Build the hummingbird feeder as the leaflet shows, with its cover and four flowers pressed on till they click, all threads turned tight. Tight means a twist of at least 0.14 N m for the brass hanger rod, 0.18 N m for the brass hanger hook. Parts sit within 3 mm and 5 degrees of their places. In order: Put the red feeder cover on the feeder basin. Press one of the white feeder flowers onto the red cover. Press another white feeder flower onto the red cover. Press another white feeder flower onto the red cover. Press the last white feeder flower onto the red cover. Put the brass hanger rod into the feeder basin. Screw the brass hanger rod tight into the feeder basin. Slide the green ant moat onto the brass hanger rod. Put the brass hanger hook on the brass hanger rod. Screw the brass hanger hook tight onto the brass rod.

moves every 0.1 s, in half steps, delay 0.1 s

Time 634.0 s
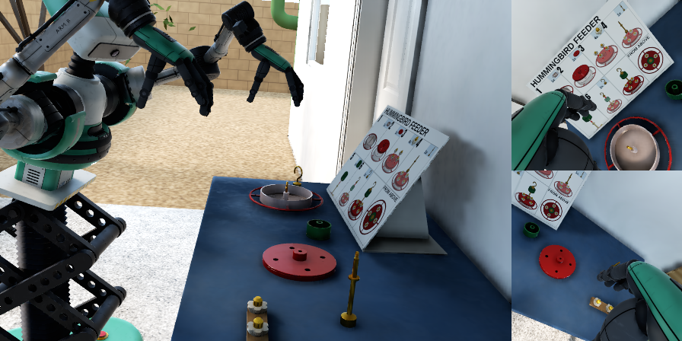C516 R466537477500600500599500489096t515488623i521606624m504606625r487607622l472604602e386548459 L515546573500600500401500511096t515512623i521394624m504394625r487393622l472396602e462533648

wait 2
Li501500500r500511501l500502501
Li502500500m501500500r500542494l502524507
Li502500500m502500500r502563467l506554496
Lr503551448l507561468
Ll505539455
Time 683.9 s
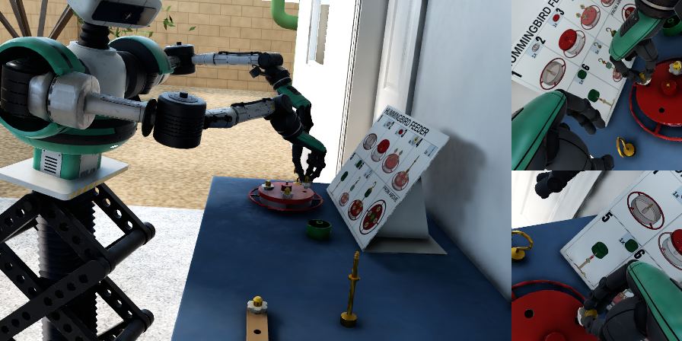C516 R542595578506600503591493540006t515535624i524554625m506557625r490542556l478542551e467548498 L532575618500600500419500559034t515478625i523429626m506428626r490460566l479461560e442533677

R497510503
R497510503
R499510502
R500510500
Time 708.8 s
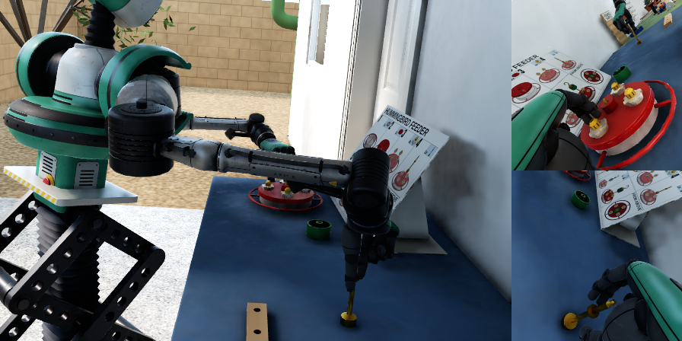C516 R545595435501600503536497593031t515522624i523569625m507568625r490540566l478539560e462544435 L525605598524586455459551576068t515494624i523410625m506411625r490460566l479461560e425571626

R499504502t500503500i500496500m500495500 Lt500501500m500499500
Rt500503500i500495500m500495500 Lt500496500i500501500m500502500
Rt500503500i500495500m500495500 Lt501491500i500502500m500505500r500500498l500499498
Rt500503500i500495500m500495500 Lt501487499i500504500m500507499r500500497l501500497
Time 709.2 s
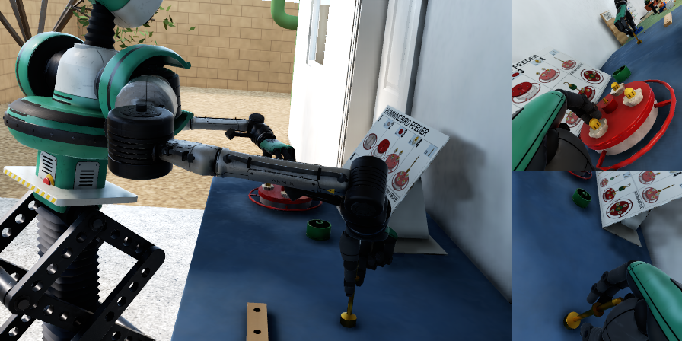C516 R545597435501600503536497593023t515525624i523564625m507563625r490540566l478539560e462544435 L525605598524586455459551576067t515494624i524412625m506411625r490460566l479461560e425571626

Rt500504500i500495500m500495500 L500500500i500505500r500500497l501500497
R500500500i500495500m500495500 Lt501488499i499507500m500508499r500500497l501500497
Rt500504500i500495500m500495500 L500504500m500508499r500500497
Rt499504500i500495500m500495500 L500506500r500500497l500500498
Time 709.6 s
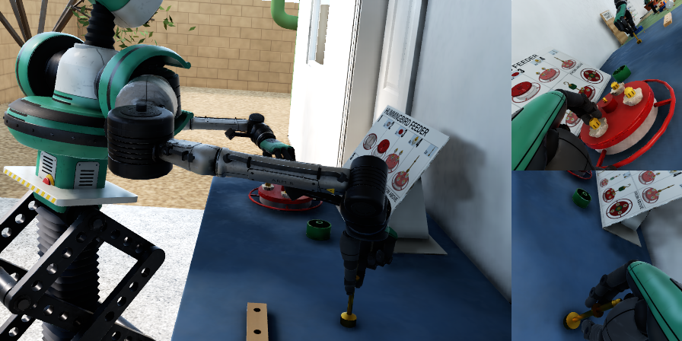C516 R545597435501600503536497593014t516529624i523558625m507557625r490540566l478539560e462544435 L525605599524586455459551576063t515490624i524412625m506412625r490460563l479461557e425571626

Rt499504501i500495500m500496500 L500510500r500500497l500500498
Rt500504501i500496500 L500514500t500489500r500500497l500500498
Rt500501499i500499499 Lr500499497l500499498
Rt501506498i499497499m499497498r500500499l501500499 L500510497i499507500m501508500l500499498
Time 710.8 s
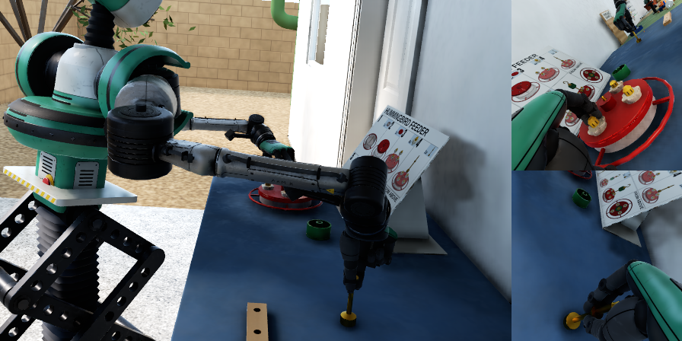C516 R545597435501600503536497593000t515535624i524551625m507550625r490540561l479540555e462544435 L525606599524586455459551576062t515490624i524413625m506412625r490458556l478458551e425571626

R493456542498488499500t500507498r500501497l500500498
R492458570498482499500t500508498i499496499l500500498 Lt501489499
R488462593500476500500t500509498m499496498
R486464610501472498500t500509497r499501499l500501499
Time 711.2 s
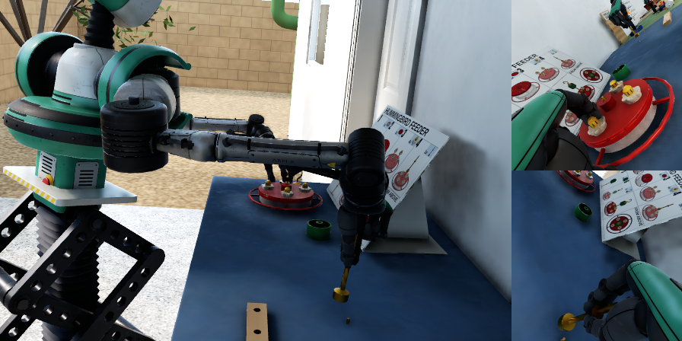C516 R544588443502600502528497596000t515535624i523551625m507550625r490541558l479540552e460542434 L525606599524586455459551576062t515490624i524413625m506412625r490457556l478458550e425571626

R484468619500468497500i499495498m499495497 Lt501490500
R484474624501468496500t500510497i499494498m500494497r500501499
R485478627503468497500
R483480626503466497500
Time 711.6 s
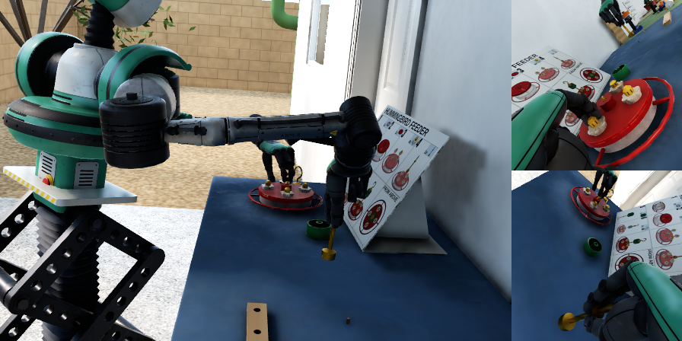C516 R541581468504600502506497600000t515536623i524550625m506549625r490542557l478541551e460541434 L525606599524586455459551576063t515490624i524412625m506412625r490457556l478458550e425571626

R483482626503466497500m499495498r499501499
R485484627504466498500
R485488627504466498500
R485490627503468497500
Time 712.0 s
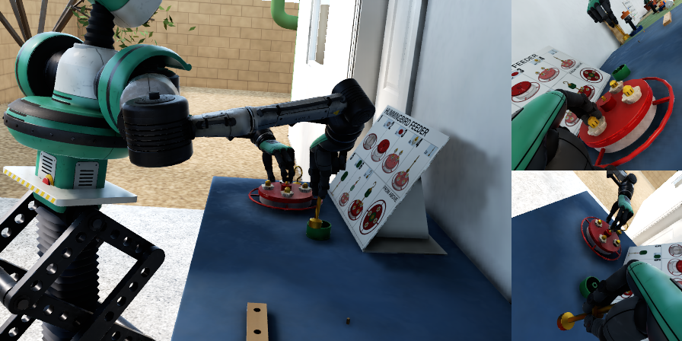C516 R538577492506600504485497599000t515536624i524550625m507549625r490542556l478541551e470540436 L525606599524586455459551576063t515490624i524413625m506412625r490457556l478458550e425571626

R485492627503468497500
R483494626504466498500 Li498507500
R483496626504466498500
R485496627504468498500
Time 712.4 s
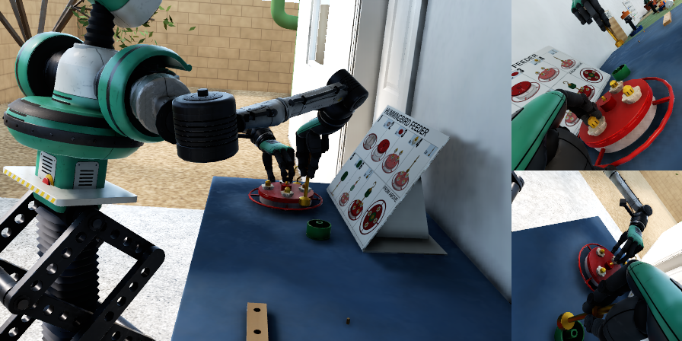C516 R535575523506600507457496590000t515536624i524550625m507549625r489542556l478541551e487538442 L525606599525586455459551576063t515490624i524412625m506412625r490457556l478458550e425571626

R485496627505468497500
R485498627505468497500 Lt502489500
R485502627505468497500 Lm502508499
R487506621504468498500
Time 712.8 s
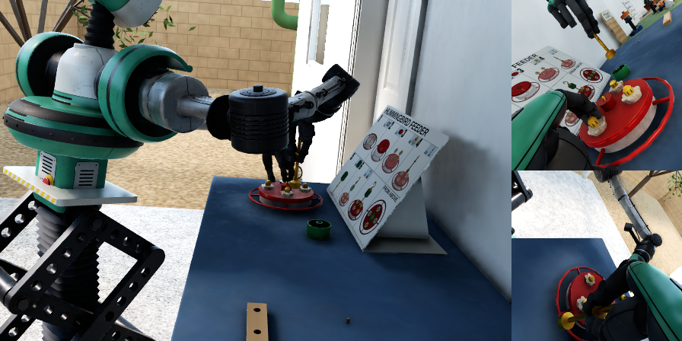C516 R531574551505599511437495577000t515536624i524550625m507549625r489542556l478541551e507537457 L525606599525586455459551576063t515490624i524412625m506412625r490457556l478458550e425571626

R489508607504472498500
R492512588504478498500e541496578
R494520564504484498500 Lt501489499
R497520540504490498500
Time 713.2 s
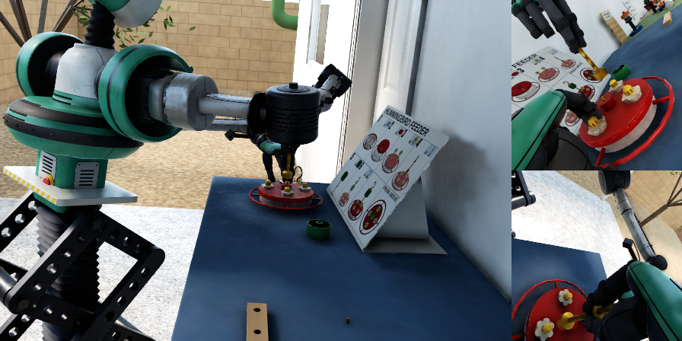C516 R528576574504599514422494562000t515536624i524550625m507549625r489542556l478541551e520537478 L525606599525586455460551576063t516490624i524412625m506412625r490457556l478458550e425571626

R500514516
Lt501490500
R503500500500500500500
hold
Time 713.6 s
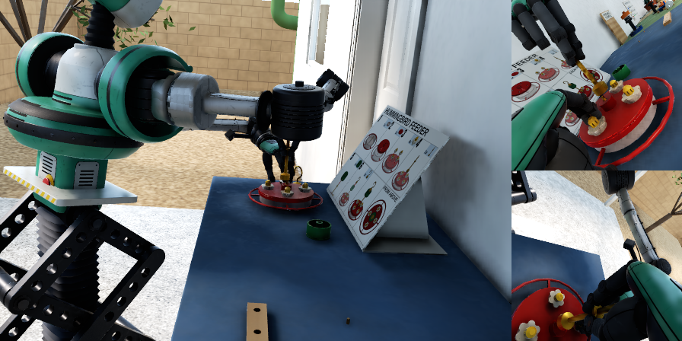C516 R528579579504599515419494558000t515536624i524550625m507549625r489542556l478541551e522538483 L525606599524586455459551576062t515490624i524412625m506412625r490457556l478458550e425571626

hold
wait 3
R500498500
hold
hold
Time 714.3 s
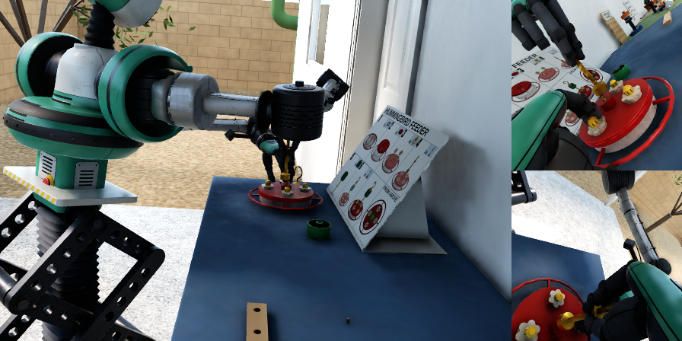C516 R528579579504599515419494558000t515536624i524550625m507549625r489542556l478541551e522538483 L525606599524586455459551576063t515490624i524412625m506412625r490457556l478458550e425571626

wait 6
Rt501510497i498495498r500501500
Li497507500
hold
hold
Li498507500m501507500
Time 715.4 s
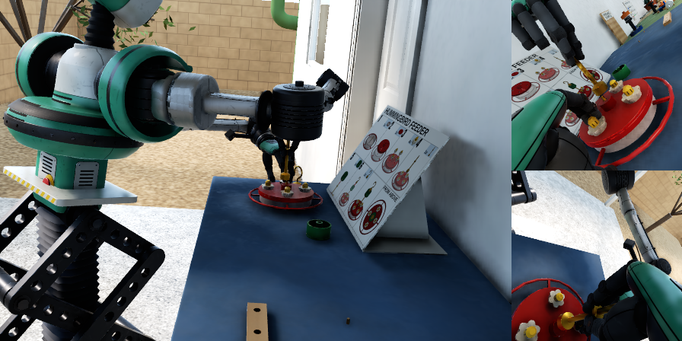C516 R528579579504599515419494558000t515536624i524550625m507549625r490543556l478541551e522538483 L525606599524586455459551576063t515490624i524412625m506412625r490457556l478458550e425571626

hold
hold
Lm502508499
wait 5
Lm501507500
hold
hold
Lm502508499
hold
hold
Lm501507500
hold
Lm501508500
hold
hold
R506500502 Lm502507499
R509502505497500500500
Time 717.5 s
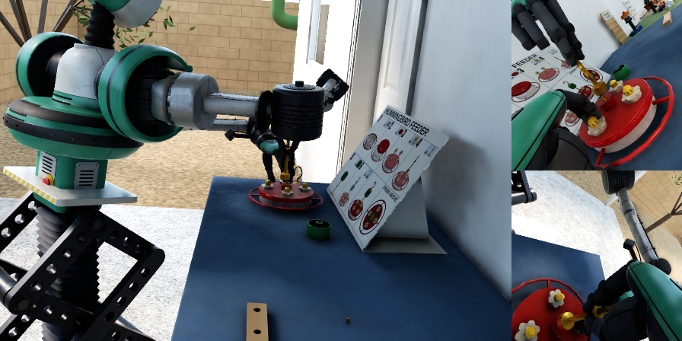C516 R528579579504599515419494558000t515536624i524550625m507549625r490543556l478541551e522538483 L525606599524586455460551576063t515490624i524412625m506412625r490457556l478458550e425571626

R509504505
R506506502 Lt501489499m501508499
R503506500 Lm501508500
R502508501
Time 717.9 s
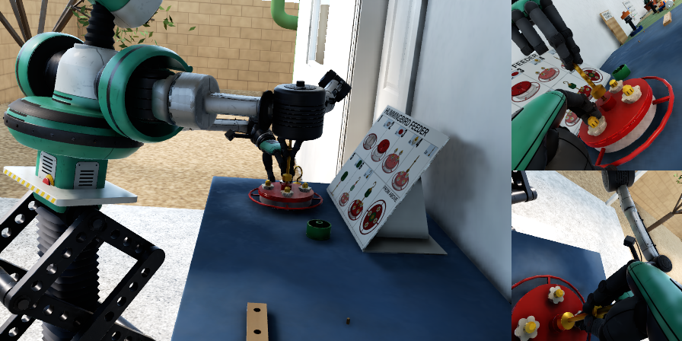C516 R529580580503599514419495558000t515536624i524550625m507549625r490543556l478541551e523538484 L525606599524586455459551576063t515490624i524412625m506412625r490457556l478458550e425571626

R502508501
R500506500 Lt501490500
R501506498 Lm502507500
R501506498
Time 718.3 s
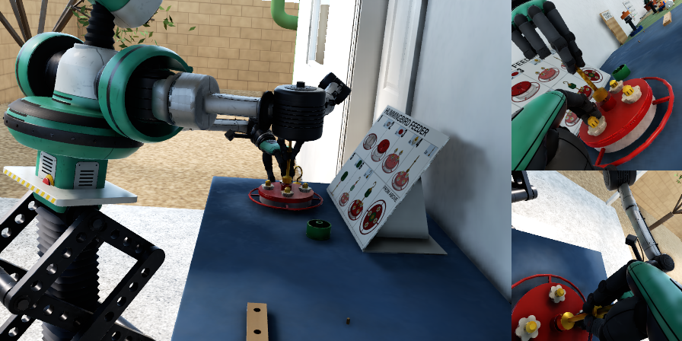C516 R529582580503599514419495558000t515536624i524550625m507549625r490543556l478541551e523538485 L525606599524586455460551576063t515490624i524412625m506412625r490457556l478458550e425571626

R501506498 Lm502509499
R502504501
R502500501 L502500501500500500500
Lm501508499
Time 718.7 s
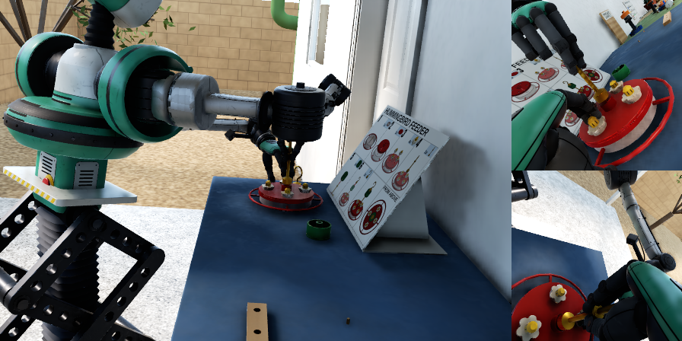C516 R529582580504599514419495558000t515536624i524550625m507549625r490543556l478541551e523538484 L525606599524586456459551576063t515490624i524412625m506412625r490457556l478458550e425571626

L500502500
hold
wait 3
R499500502t501509497 L500510500t500489499
Rt501504499i499498499m500498499 L500516500
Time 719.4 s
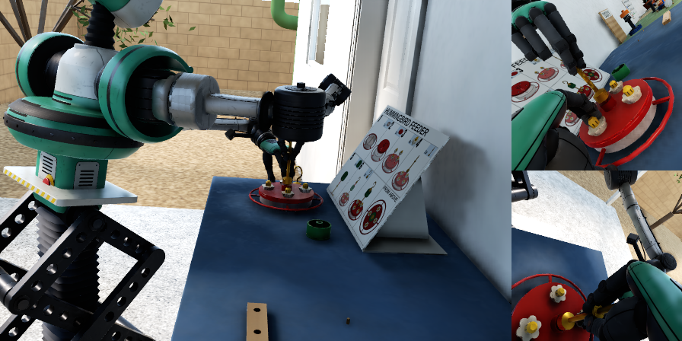C516 R530582580504599514419495558000t515536624i524550625m507549625r490543556l478541551e523538484 L525606599524587456459550576063t516490624i524412625m506412625r490457556l478458550e425571626

Rt500499500i500501500m500501500 L500516500m502507500
L500516500t500490500i497508500
R502502501500496500500t500499500i500502500m500502500
R502500501499488502500t500499500i500502500m500503500 Lt500491500
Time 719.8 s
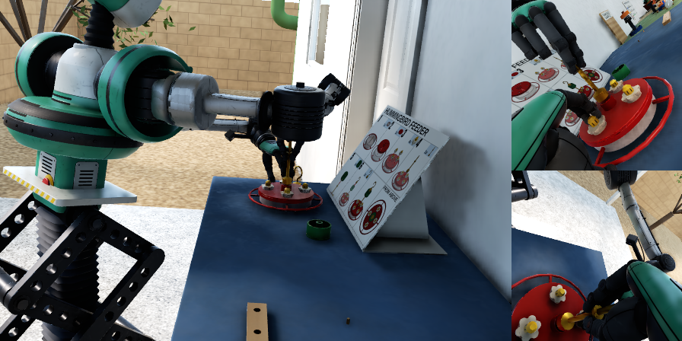C516 R529582580504599514419495558001t515534624i524551625m507550625r490543556l478541551e523538484 L525606599525586456460551576063t515489624i524411625m506411625r490457556l478458550e425571625

R503498500496464502500t500497500i500504500m500505500
R504494501493438502500t500490500i500514500m500515500r500498503l500499502
R506492502489414501500t500490500m500514500r500499503l501498505
R506490502486400498500t500494500i500510500r500498507l500499504e513488622
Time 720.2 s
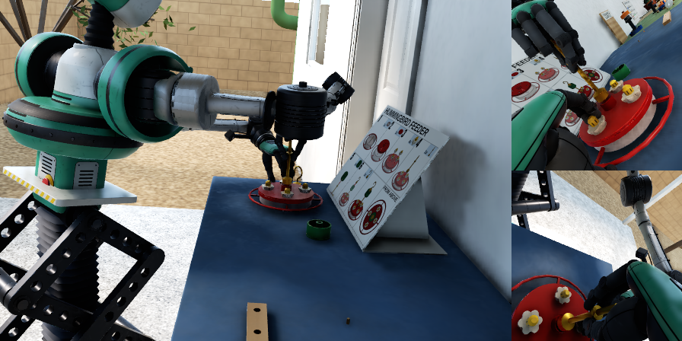C516 R529582580500599512407495536011t515530624i524556625m507556625r490543557l478541552e525539493 L525606599525586456460551576063t515489624i524411625m506411625r490457556l478458550e425571626

R503492503487394497500t500500501r500500504e502482619 Lt501491500
R500492503488394495500t500503500r500500502l500500502e493466603
R500496503493400496500r500500502e484434582
R503498500497408497500l500500502e479414564
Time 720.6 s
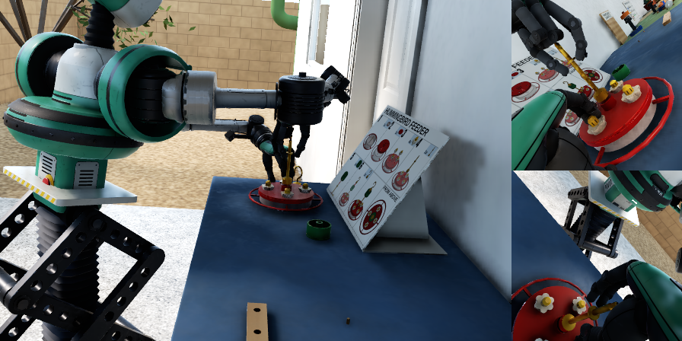C516 R529580580496600502404497471027t515525625i524566625m507567625r490541562l478540556e526535516 L525606599525586455460551576063t515489624i524411625m507411625r490457556l478458550e425571626

R504498498498420499500r500500502e476422546
R504500498498430499500r500500502l500500502e480446533
R503500500498450499500l501500501
hold
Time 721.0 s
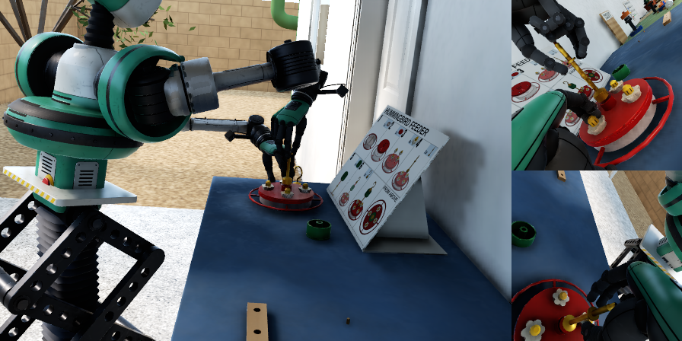C516 R530579579498600498446497416024t515527624i524566625m507567625r490541565l478540558e522520526 L525606599525586455460551576063t515489624i524411625m507411625r490457556l478458550e425571625

R502502501500494500500r500499501l501499501
hold
hold
hold
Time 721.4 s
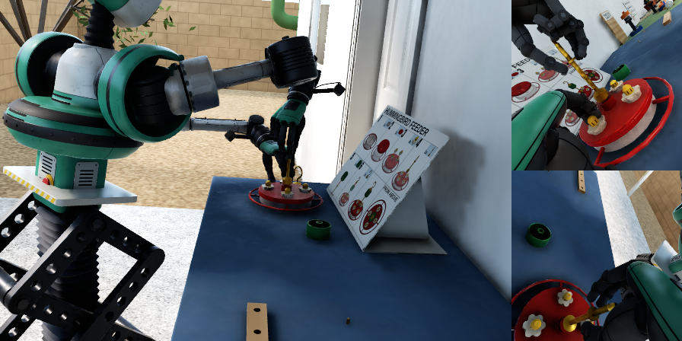C516 R530579580499600498455497411024t515527624i524566625m507567625r490540566l479539559e521519527 L525606599525586455460551576063t515489624i524411625m507411625r490457556l478458550e425571625

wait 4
R503498503t500504500i500497500m500496500e499494502
R503496503500502500500t500509500i500496500m500495500e495490506
R503498503500508500500t500504500m500495500
R503500500498516499500t500504500i500496500m500495500
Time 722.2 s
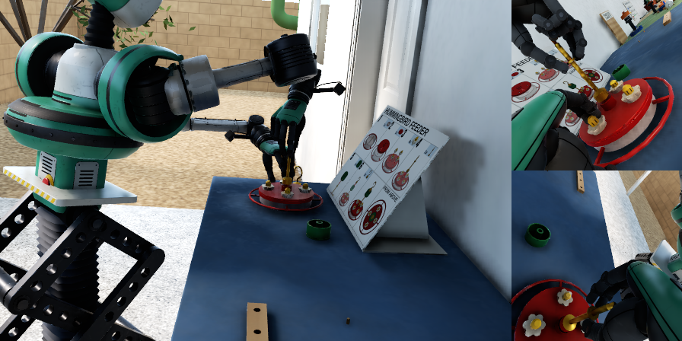C516 R530579580499600498454497411018t515530624i524564625m507564625r490540566l479539560e521518527 L525606599525586455460551576063t515489624i524411625m507411625r490457556l478458550e425571625

R501500498500538500500t500498500i500496500m500495500
R500500500500564500500i500496500m499500500
R503500500500590500500t501505499i499500500m499498499e513508464
R503500500500608500500t501513496i499498498m499495497r500500497l500500498
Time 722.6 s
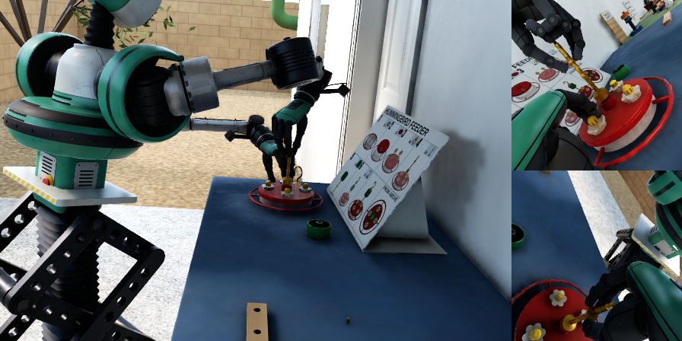C516 R530579580499600498431498427014t515530625i524559625m507560626r490540566l479539560e522520525 L525606599525586455460551576063t515489624i524411625m506411625r490457556l478458550e425572625

R502500501500616500500t502519494i498494497m500491496l501500497
R500500500500616500500i499492497r500500497
R500498500500616500500m500491496r500500497l501501497e507522389 Lt502491499
R500498500502616501500r500500497
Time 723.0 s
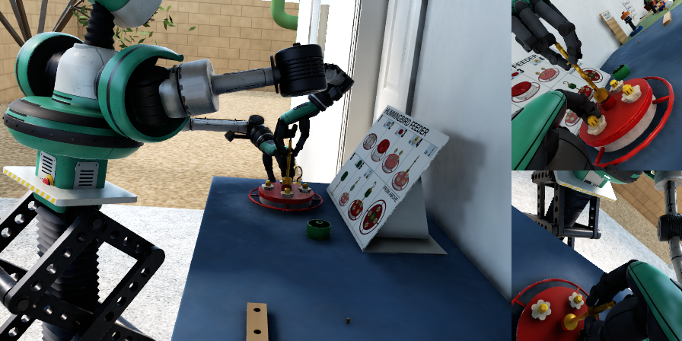C516 R530579580498600499400498501010t515534624i524559624m506560625r490540563l479539557e525522509 L525606599525586455460551576063t515489624i524411625m507411625r490457556l478458550e425571625

R502498501502618501500i498494498r500500497l500500498
R502498501501616498500r500500497l500500498 Lt502491500
R502498501501610498500e471512403
R500498503501604498500r500501497l500501498
